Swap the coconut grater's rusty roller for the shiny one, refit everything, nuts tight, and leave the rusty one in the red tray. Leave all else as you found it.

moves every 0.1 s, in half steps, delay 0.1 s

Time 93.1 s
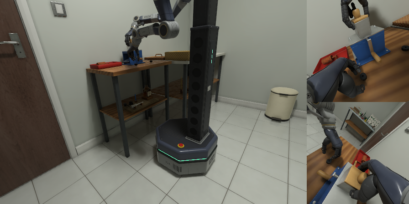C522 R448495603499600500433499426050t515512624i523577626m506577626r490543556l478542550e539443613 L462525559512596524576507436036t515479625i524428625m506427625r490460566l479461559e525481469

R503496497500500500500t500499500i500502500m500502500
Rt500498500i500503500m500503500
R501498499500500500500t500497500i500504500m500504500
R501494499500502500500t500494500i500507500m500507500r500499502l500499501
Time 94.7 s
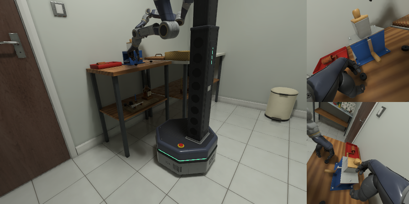C522 R470479617502600493406499467054t515514625i524583626m506582625r490540566l479539559e566445623 L462525559512596524576507436036t515479625i524428625m506427625r490460566l479461559e525481469

R546534509493538499500t500506499m500496499r500500499
R543540504493538499500t500502500m500497500r499500500
R540544498494536500500t500505500i500497500m500497500r500500499
R538548494494536500500t501512498i500492499m500494499r500500497l501501498
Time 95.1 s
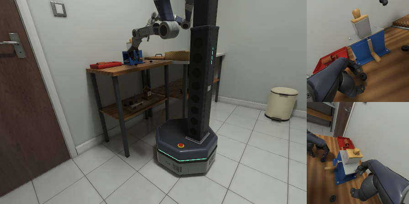C522 R480487619500599487400499495048t515517624i524580626m506579625r490540566l478539559e579454618 L462525559512596524576507436036t515479625i524428625m506427625r490460566l479461559e525481469

R536552490494538500500t500504500i500497500m500498500r501500500l501500500e546546453
R536554490494538500500t501510498i500494499m500494499r500500498l500500498e544546446
R536554490494536500500t499494501i500501500m500501501r500500502l500500501e538546435
R536554490494536500500t499495501i500499500m500500501l500500501e532546426
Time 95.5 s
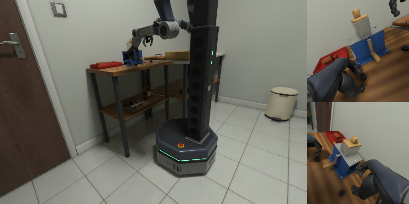C522 R488499617494598483403499524033t516526623i524573625m506573624r490540564l479539558e590464607 L462525559512596524576507436036t515479625i524428625m506427625r490460566l479461559e525481469

R533556487494538500500i500501500e525546420
R531558487493538502500t500499500
R528564487496536504500i500499500m500498500
R524570489500536508500i500501501m500499500e515532397
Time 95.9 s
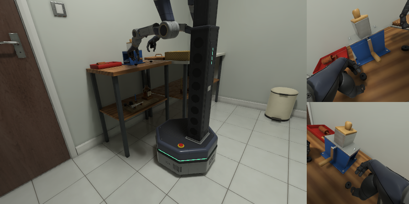C522 R495512615487597480414499551039t515520624i524574625m506575626r490540566l479539559e596475588 L462525559512596524576507436036t515479625i524428625m506427625r490460566l479461559e524481469

R515560489503530508500t501508499i500497500m500496499r500500499e521512435
R512548492502522507500t500501500i500498500m500499500r499500500e521500471
R507528495502512504500t501509499i500495499m500495499r500500499l500500499e514498488
R504510498t500497500i501500500m500501500r500500501l500500501
